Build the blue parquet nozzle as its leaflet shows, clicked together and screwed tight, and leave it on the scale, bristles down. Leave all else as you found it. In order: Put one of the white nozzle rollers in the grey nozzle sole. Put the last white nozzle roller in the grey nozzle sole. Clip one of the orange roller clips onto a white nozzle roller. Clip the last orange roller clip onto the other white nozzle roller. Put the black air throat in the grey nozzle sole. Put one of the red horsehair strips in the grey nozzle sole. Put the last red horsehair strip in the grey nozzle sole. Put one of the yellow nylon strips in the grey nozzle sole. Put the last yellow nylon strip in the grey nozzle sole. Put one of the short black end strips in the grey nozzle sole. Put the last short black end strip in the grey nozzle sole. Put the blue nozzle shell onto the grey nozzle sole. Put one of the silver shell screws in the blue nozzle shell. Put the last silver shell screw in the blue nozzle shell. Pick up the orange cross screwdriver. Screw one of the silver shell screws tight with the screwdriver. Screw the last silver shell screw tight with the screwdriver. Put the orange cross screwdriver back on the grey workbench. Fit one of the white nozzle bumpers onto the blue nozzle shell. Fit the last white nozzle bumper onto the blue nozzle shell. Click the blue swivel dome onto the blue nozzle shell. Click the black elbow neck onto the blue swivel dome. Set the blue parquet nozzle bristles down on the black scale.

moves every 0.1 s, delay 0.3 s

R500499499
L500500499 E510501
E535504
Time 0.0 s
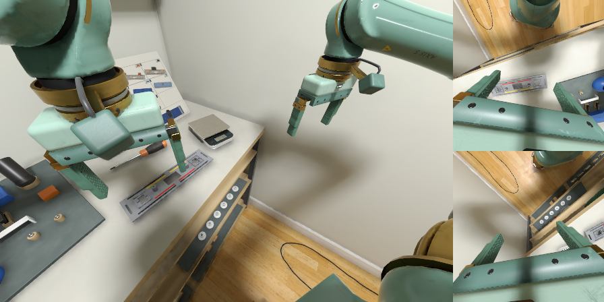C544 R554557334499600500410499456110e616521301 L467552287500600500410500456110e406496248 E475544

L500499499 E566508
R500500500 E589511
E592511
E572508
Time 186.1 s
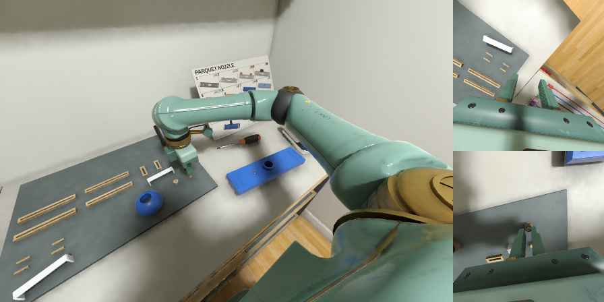C544 R467603330500600500561500421013e539548340 L380575241500600500451500413043e383523169 E463544

hold
hold
R501504500500500500487
hold
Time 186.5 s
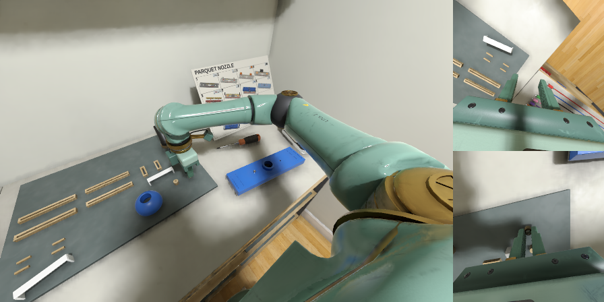C544 R467605330500600500561500421013e538549340 L380575241500600500451500413043e382523169 E463544

hold
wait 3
R500495500
R503485500
R513475502500501500500
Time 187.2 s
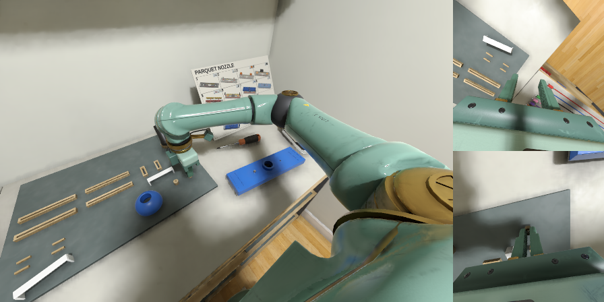C544 R467605330500600500561500421008e539549340 L380575241500600500451500413043e382523169 E463544

R528471504
R543477506500502500500
R554485508499503499500
R559491509499503499500
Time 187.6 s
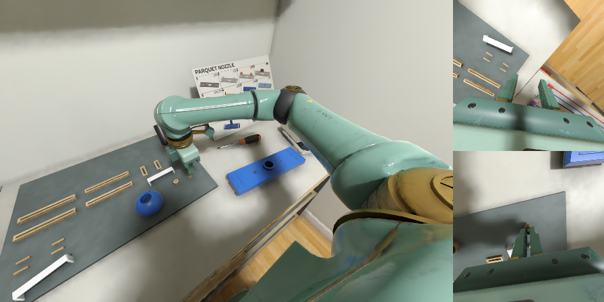C544 R471598331500600500561501420008e545543341 L380575241500600500451500413043e383523169 E463544

R560494510499503499500
R560497509500503499500
R561499509500504499500
R561500510499504499500
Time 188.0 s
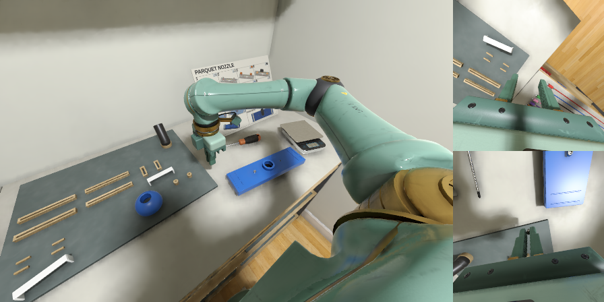C544 R493592335499600500558501418008e568540340 L380575241500600500451500413043e383523169 E463544

R561500510499503499500
R560500509500503499500
R558500509500503499500
R552501508
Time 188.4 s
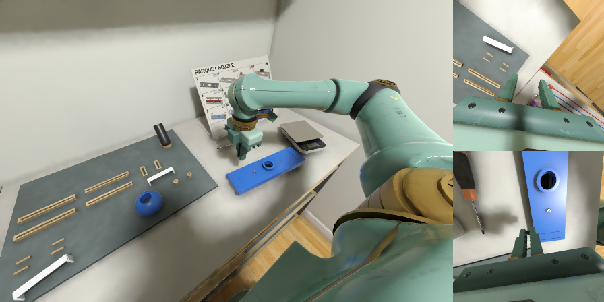C544 R518592340499600500553500415008e593540330 L380575241500600500451500413043e382523169 E463544

R544503507500502499500
R534506505
R524508503500501500500
R513509502
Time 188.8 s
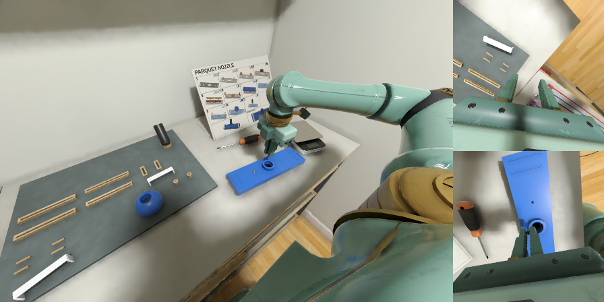C544 R540592344500600500550500414008e609539316 L380575241500600500451500413043e382523169 E463544

R504507501
R500504500
hold
hold
